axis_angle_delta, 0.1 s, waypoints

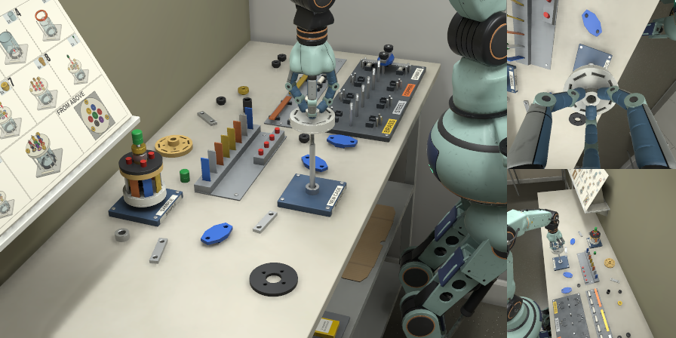R 337 267 219, 0 0 -100, -90 44 0, 21, tips 0 -19 146, 16 9 146, -16 9 146. Base. Camera 232 1722 977, 13 -84 -52, -99 -13 -4

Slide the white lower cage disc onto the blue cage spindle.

position: 0.0 0.0 -2.6; rotation: 0.35 -0.64 -0.68 0.8; gripper: 0.6; thumb: 0.0 1.9 -1.0; index: -2.4 -1.4 -1.6; middle: 2.4 -1.5 -1.6
base: 0.0 0.0 0.0
